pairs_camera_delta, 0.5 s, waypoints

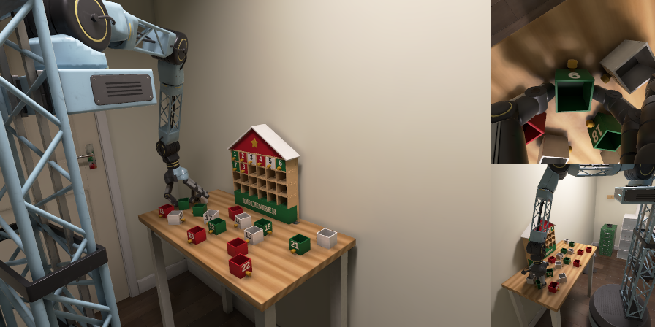R -304 183 1471, 20 94 28, 96 -24 11, 48, tips 0 -37 175, 30 112 168, 0 34 178, -30 117 164. Camera 562, -7 -97 -25

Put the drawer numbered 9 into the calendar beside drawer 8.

position x=+19 y=-73 z=-18 rotation rx=-0.3 ry=-7.0 rz=-1.9 grip=-16 thumb thumb_x=+0 thumb_y=+6 thumb_z=-1 index index_x=+0 index_y=-3 index_z=+1 middle middle_x=+0 middle_y=-8 middle_z=-1 ring ring_x=+0 ring_y=-8 ring_z=+6
